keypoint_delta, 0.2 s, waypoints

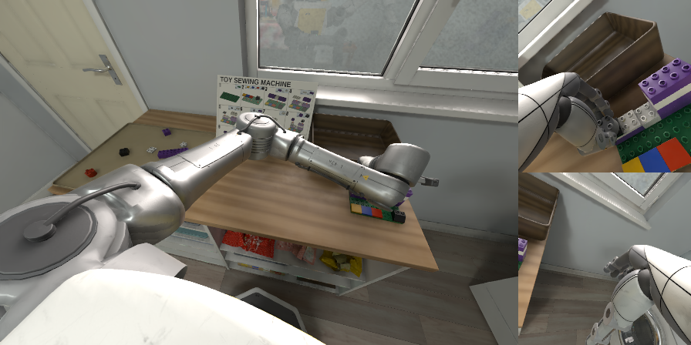R 593 286 105, 0 100 0, 63 0 78, 104, tips 9 -10 133, 25 112 135, 7 113 135, -11 113 131. L 350 471 365, 0 100 0, -25 0 -97, 23, tips 15 -29 134, 26 -67 135, 7 -70 135, -11 -47 60. Base. Head 24 48. Camera 534, 0 74 67, 100 0 0

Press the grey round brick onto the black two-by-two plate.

R500500500 L500512500504500513496500484t499473491i498514496m499512495r500500500 B500500500
